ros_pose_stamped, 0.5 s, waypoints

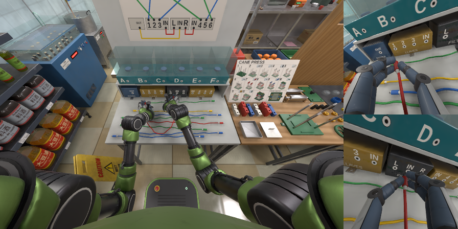R 664 -1 909, 93 -12 -35, 3 -92 40, 3, tips 0 -1 145, 12 19 147, -12 19 149. L 594 163 922, 93 17 -34, 2 -92 -39, 4, tips 0 2 149, 12 -19 147, -12 -19 149. Base. Head 0 55. Camera 105 0 1503, 57 0 -82, 0 -100 0
right_pose: {position: {x: 0.6641, y: -0.0010, z: 0.9093}, orientation: {x: 0.812, y: 0.128, z: 0.547, w: 0.158}}
right_gripper: {position: 0.0032}
right_thumb: {thumb_x: 0.0000, thumb_y: -0.0009, thumb_z: 0.1449}
right_index: {index_x: 0.0115, index_y: 0.0194, index_z: 0.1469}
right_middle: {middle_x: -0.0115, middle_y: 0.0193, middle_z: 0.1485}
left_pose: {position: {x: 0.5944, y: 0.1635, z: 0.9224}, orientation: {x: -0.812, y: 0.103, z: -0.548, w: 0.173}}
left_gripper: {position: 0.0038}
left_thumb: {thumb_x: 0.0000, thumb_y: 0.0017, thumb_z: 0.1487}
left_index: {index_x: 0.0115, index_y: -0.0193, index_z: 0.1465}
left_middle: {middle_x: -0.0115, middle_y: -0.0190, middle_z: 0.1489}
base: {forward: 0.0000, left: 0.0000, turn_left: 0.000}
head: {pan: -0.002, tilt: 0.958}

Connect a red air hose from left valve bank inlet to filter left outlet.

right_pose: {position: {x: 0.7077, y: 0.0155, z: 0.8771}, orientation: {x: 0.807, y: 0.159, z: 0.552, w: 0.138}}
right_gripper: {position: 0.0000}
right_thumb: {thumb_x: 0.0000, thumb_y: 0.0125, thumb_z: 0.1375}
right_index: {index_x: 0.0115, index_y: 0.0195, index_z: 0.1469}
right_middle: {middle_x: -0.0115, middle_y: -0.0034, middle_z: 0.1397}
left_pose: {position: {x: 0.6213, y: 0.1325, z: 0.8770}, orientation: {x: -0.797, y: 0.184, z: -0.563, w: 0.117}}
left_gripper: {position: 0.0000}
left_thumb: {thumb_x: 0.0000, thumb_y: -0.0112, thumb_z: 0.1428}
left_index: {index_x: 0.0115, index_y: -0.0194, index_z: 0.1465}
left_middle: {middle_x: -0.0115, middle_y: 0.0023, middle_z: 0.1407}
base: {forward: -0.0002, left: 0.0000, turn_left: 0.000}
